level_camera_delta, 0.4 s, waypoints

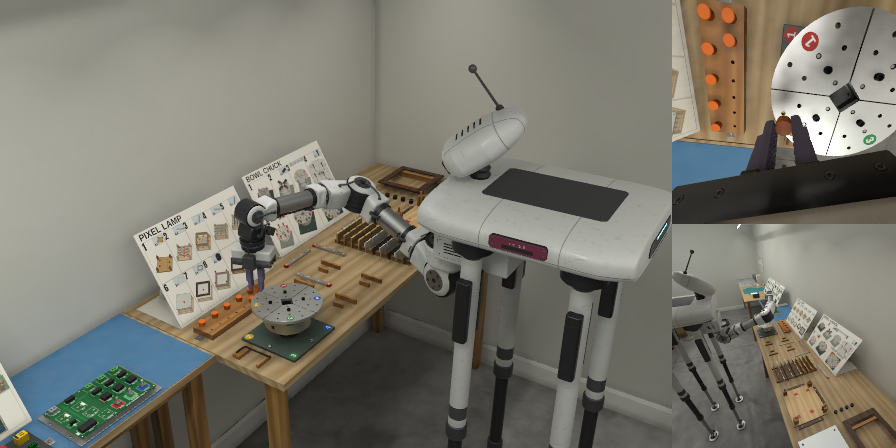R -242 1047 1729, 0 100 1, 97 0 -25, 19. Base. Camera 2063, -1 45 89, 100 2 0

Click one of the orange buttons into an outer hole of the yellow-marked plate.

R500508500500500500482 B500500500
